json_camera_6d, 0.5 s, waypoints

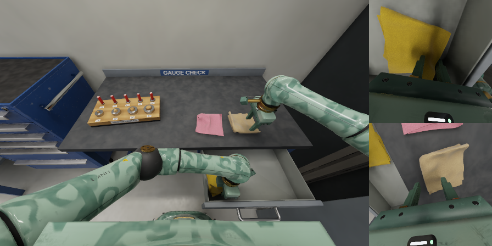R 308 -1 572, 0 52 86, -1 -86 52, 51. L 173 297 550, 0 72 70, -1 70 -72, 28. Base. Head 0 52. Camera 1343, 0 -62 -79
{"right": {"position": [0.308, -0.001, 0.572], "rotation": [-1.000, 0.005, -0.006, -0.007, -0.855, 0.518], "gripper": 0.051}, "left": {"position": [0.173, 0.297, 0.550], "rotation": [1.000, 0.006, -0.005, -0.008, 0.696, -0.718], "gripper": 0.028}, "base": [0.000, 0.000, 0.000], "head": [-0.001, 0.906]}

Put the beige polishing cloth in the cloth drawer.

{"right": {"position": [0.308, -0.001, 0.572], "rotation": [-1.000, 0.005, -0.006, -0.007, -0.855, 0.518], "gripper": 0.051}, "left": {"position": [0.173, 0.281, 0.518], "rotation": [1.000, 0.003, -0.006, -0.006, 0.729, -0.684], "gripper": 0.028}, "base": [0.000, 0.000, 0.000], "head": [-0.002, 0.906]}
